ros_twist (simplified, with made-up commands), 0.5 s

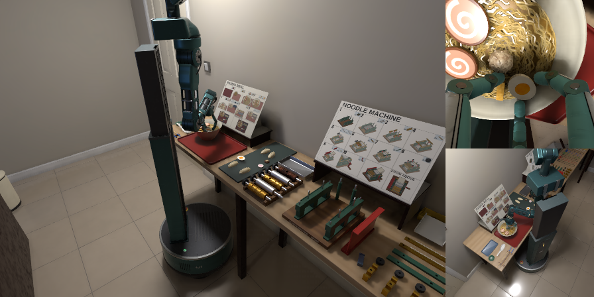R 149 211 99, 1 -12 -99, 46 -88 11, 52, tips 0 -35 153, 29 17 153, -30 17 152. Base. Camera 97 -1342 836, 8 86 -50, 99 -12 -5

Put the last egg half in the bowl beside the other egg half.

twist: {linear: {x: 0.008, y: -0.002, z: 0.048}, angular: {x: 0.00, y: 0.00, z: -0.05}}
gripper: {position: 0.052}
thumb: {thumb_x: 0.000, thumb_y: 0.000, thumb_z: 0.000}
index: {index_x: 0.000, index_y: 0.000, index_z: 0.000}
middle: {middle_x: 0.003, middle_y: -0.002, middle_z: 0.001}
cmd_vel: {linear: {x: 0.000, y: 0.000}, angular: {z: 0.000}}
